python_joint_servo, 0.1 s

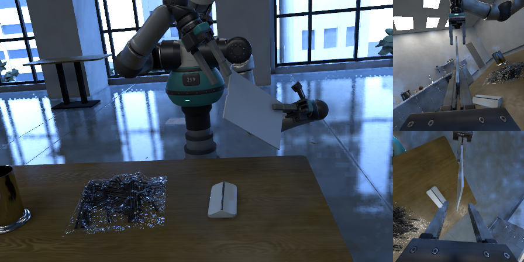R joints 89 0 -47 74 -104 101 -76, 453 132 347, 17 46 -87, 54 69 47, 48. L joints 4 6 53 108 -72 90 -90, 365 279 226, 68 -69 26, -56 -71 -43, 4. Torso joints 169. Camera 1384 190 514, -94 -14 -32, -11 99 -9
right.servo_j([1.562, -0.003, -0.829, 1.285, -1.817, 1.762, -1.320])
right.gripper.move(0.048)
left.servo_j([0.066, 0.109, 0.919, 1.890, -1.257, 1.578, -1.567])
left.gripper.move(0.004)
torso.move(0.169)

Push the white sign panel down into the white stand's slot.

right.servo_j([1.560, -0.001, -0.827, 1.289, -1.817, 1.761, -1.316])
left.servo_j([0.068, 0.104, 0.920, 1.899, -1.251, 1.584, -1.596])
left.gripper.move(0.000)
